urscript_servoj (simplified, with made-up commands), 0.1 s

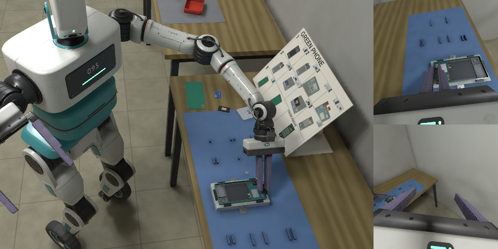R joints 7 86 57 133 -91 95 53, 387 -386 424, 87 -4 -49, -15 -97 -19, 128. L joints 85 25 -98 45 -64 47 -35, 733 157 49, 43 -44 -79, -71 -70 0, 13. Torso joints 369. Base. Camera 814 -580 1102, -32 57 -75, 82 57 9
right: servoj([0.1186, 1.4985, 1.0020, 2.3201, -1.5934, 1.6641, 0.9269])
right: rq_move(0)
left: servoj([1.4897, 0.4344, -1.7149, 0.7870, -1.1242, 0.8163, -0.6162])
left: rq_move(228)
set_torso([0.369])
set_base([0.000, 0.000, 0.0000])

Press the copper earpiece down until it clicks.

left: servoj([1.4948, 0.4450, -1.7242, 0.8193, -1.1339, 0.8044, -0.5917])
